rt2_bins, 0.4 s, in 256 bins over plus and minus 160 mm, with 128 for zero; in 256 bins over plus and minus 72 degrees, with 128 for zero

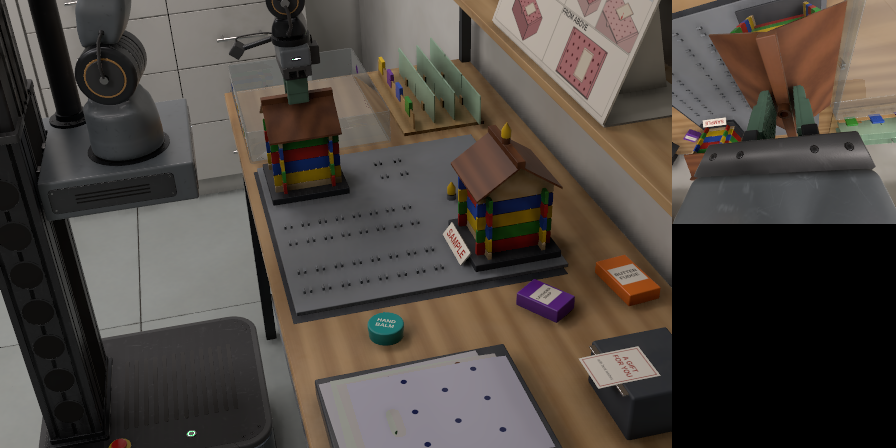R 389 -61 199, 1 0 -100, -1 100 0, 25. Base. Camera 224 -1614 890, 12 84 -53, 98 -18 -7

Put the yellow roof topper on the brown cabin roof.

0 128 128 132 128 128 128 172 128 128 128
